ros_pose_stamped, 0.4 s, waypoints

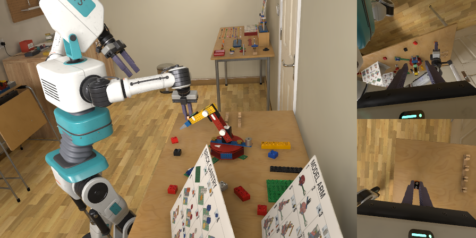R 568 -128 853, 21 15 -97, 58 -82 0, 16. L 323 -39 1163, 26 -54 -80, 89 46 -1, 60. Base. Camera -475 -1376 1607, 56 72 -42, 75 -65 -10
right_pose: {position: {x: 0.5682, y: -0.1282, z: 0.8528}, orientation: {x: -0.945, y: -0.300, z: -0.124, w: 0.039}}
right_gripper: {position: 0.0162}
left_pose: {position: {x: 0.3229, y: -0.0390, z: 1.1630}, orientation: {x: 0.493, y: 0.811, z: -0.168, w: 0.265}}
left_gripper: {position: 0.0597}
base: {forward: 0.0000, left: 0.0000, turn_left: 0.000}

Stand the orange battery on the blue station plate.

right_pose: {position: {x: 0.4439, y: -0.1776, z: 0.9237}, orientation: {x: -0.900, y: -0.416, z: -0.118, w: 0.055}}
right_gripper: {position: 0.0000}
left_pose: {position: {x: 0.3228, y: -0.0393, z: 1.1630}, orientation: {x: 0.493, y: 0.811, z: -0.168, w: 0.266}}
base: {forward: 0.0000, left: -0.0001, turn_left: 0.000}
